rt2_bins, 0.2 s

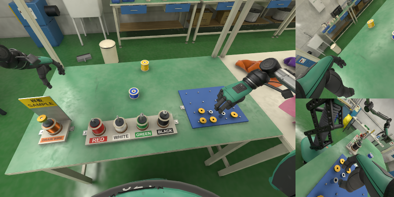R 380 -405 83, 0 2 -100, -18 98 2, 34, tips 15 22 125, 24 71 125, 7 71 125, -10 41 66, -21 39 60. L 585 343 169, 1 0 -100, -96 29 -1, 74, tips 15 -2 125, 23 -91 125, 7 -91 125, -10 -40 66, -22 -39 59. Base. Head -8 49. Camera 95 -11 569, 62 -9 -78, -13 -99 1

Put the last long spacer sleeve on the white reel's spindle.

0 128 120 110 128 128 133 165 128 128 128 128 128 128 128 128 128 128 128 128 128 128 128 128 128 128 128 128 128 59 128 128 128 128 128 128 128 128 128 128 128 128 128 128 128 128 128 128 128 128
